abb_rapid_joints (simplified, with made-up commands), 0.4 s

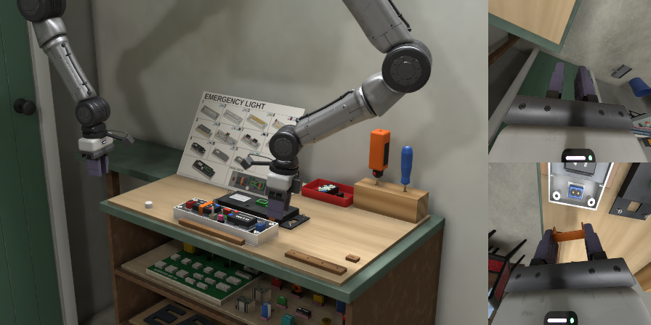R joints 18 39 -113 101 3 -52 1, 45 -171 109, -3 12 -99, 97 26 0, 46. L joints -19 61 -70 95 -2 -32 2, 1 407 113, 0 0 -100, -98 -17 0, 22. Torso joints 738. Base. Camera -1207 -940 737, 78 54 -33, 57 -82 -1
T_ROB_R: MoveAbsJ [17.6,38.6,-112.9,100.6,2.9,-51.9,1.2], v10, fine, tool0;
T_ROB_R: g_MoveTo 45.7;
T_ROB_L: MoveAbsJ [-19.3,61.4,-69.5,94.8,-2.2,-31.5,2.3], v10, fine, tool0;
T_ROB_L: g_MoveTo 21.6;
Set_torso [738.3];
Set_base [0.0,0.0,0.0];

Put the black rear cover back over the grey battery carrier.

T_ROB_R: g_MoveTo 35.7;
T_ROB_L: MoveAbsJ [-19.2,61.4,-69.5,94.8,-2.1,-31.6,2.3], v30, fine, tool0;
Set_base [1.0,12.0,0.4];
